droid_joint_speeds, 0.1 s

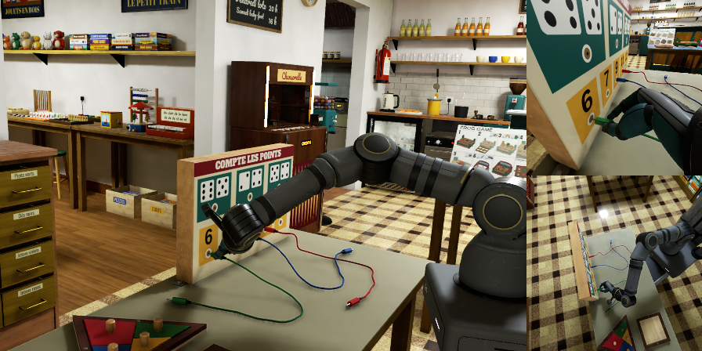R joints 21 72 56 75 70 -92 2, 626 -52 65, 64 -29 -71, -42 -91 0, 1, tips 13 30 104, 14 49 105, 5 38 53. Torso joints 484. Base. Camera 345 946 457, 18 -96 -19, -98 -20 4

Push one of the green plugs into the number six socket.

[0.00, 0.00, 0.00, 0.00, 0.00, 0.00, 0.00, 1.00, 0.000, 0.000, 0.000, 0.000, 0.000, 0.000, 0.000, 0.000, 0.000, 0.000, 0.000, 0.000, 0.00]
